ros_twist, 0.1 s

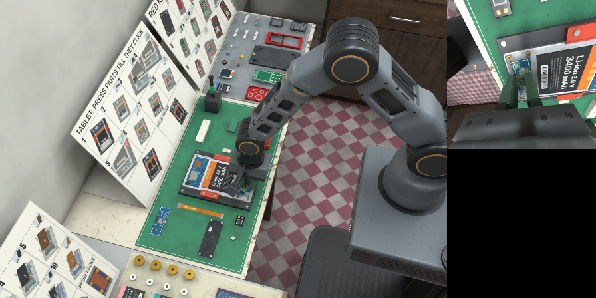R 453 40 32, 0 0 -100, 100 1 0, 18. Base. Camera 294 742 1121, 19 -57 -80, -96 -30 -1

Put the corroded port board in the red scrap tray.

twist: {linear: {x: 0.004, y: -0.020, z: 0.084}, angular: {x: 0.00, y: 0.00, z: 0.00}}
gripper: {position: 0.012}
cmd_vel: {linear: {x: 0.000, y: 0.000}, angular: {z: 0.00}}
